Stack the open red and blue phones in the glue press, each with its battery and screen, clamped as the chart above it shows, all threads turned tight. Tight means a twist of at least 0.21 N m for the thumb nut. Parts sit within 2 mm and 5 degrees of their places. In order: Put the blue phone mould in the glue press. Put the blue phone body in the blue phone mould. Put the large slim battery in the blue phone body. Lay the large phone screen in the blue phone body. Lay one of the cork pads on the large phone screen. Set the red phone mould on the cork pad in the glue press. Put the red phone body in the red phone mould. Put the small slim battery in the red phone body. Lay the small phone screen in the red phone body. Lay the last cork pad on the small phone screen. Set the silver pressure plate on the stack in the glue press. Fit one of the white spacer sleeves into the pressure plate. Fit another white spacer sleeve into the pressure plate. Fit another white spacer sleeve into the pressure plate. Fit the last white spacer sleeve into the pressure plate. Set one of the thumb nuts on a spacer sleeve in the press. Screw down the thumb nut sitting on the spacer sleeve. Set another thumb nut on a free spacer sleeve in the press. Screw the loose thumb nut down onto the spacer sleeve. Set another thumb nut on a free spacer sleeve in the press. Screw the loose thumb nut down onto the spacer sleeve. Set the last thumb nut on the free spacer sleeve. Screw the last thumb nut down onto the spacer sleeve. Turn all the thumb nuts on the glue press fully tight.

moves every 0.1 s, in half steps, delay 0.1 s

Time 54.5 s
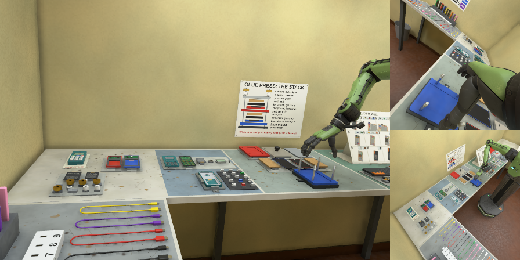C513 R642591554495600500402496479096t528483619i522621616m504620619r488619615e709499602

Rt554586474i504518487m501530487r496518490
Rt517594458i504514488m501526485r496519487
Rt485573462r497514490
Rt481537480i501505495m500506495r499507494
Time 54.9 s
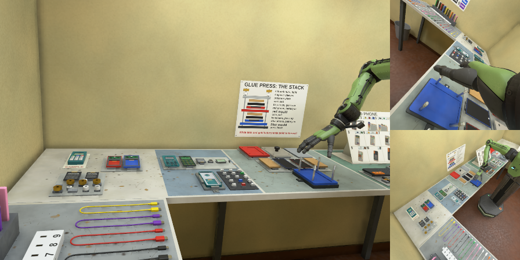C513 R642591554495600500402496479044t577586582i526640601m505651604r483640602e709499602

Rt485512496i498496504m500499501
Rt492494507i492472521m499472519r500486510
Rt487479513i490439528m499419517r502443519
Rt478465510i494420519m501398479r506407493
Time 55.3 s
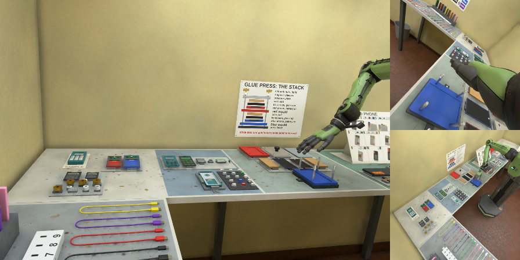C513 R642591554495600500402496479011t558591584i519614620m503620623r483623613e709499602

Rt467457499i498435505m503425455r507417460
Rt473466493i501463496m502469459r504455452
Rt483480493i500490498
Rt492494495m500498493
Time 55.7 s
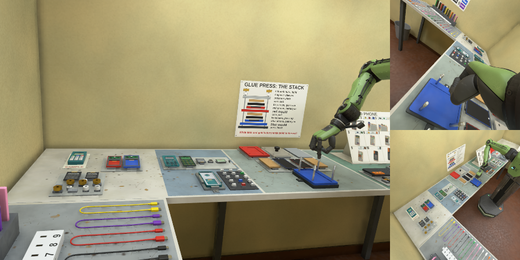C513 R642591554495600500402496479000t526548583i517551625m506544579r490540572e709499602

Rt497497497r500500494
Rt498498498i500498499 B502500501
Rt498497499i500497499 B508500502
Ri500496499 B516500504
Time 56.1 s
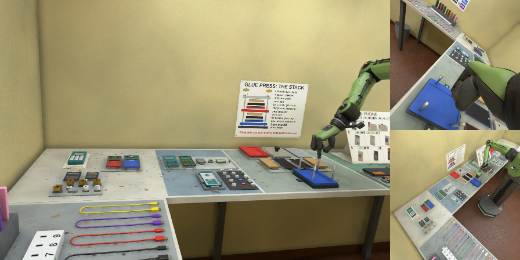C513 R641590553495600500402495479000t522545580i517550625m506543575r490540566e707499602

Ri500497499 B523500506
B530500509
Ri500499500 B537500511
B543501512
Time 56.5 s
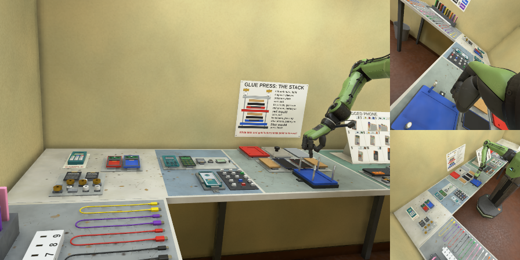C513 R627591552495600500403495477000t521544580i517547624m506543575r490540566e692499602

B549501514
B555501514
B560501514
B564501516
